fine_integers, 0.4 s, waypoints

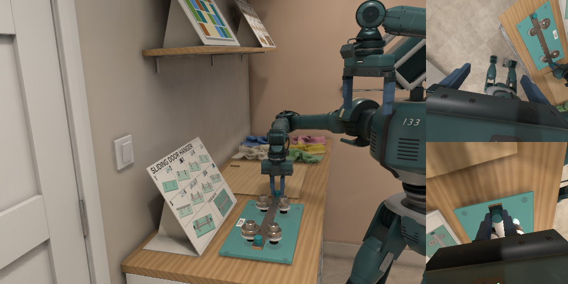R 358 -288 67, 0 1 -100, -74 67 0, 23. L 389 148 434, 0 0 -100, 0 -100 0, 110. Base. Camera 1065 803 570, -38 -90 -23, -92 40 -5
35795,-28794,6657,-12771,28620,87,2292,38920,14807,43410,31408,13,8,11000,0,0,0

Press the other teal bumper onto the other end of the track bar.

35816,-28798,5429,-12787,28655,198,1405,38922,14800,43411,31409,12,8,11000,-9,-11,0
